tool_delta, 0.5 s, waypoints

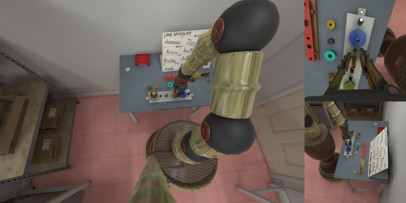R 186 842 391, 0 100 0, 29 0 -96, 30. Camera 896, 0 93 36, 100 0 0

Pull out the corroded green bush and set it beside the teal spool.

R500500521
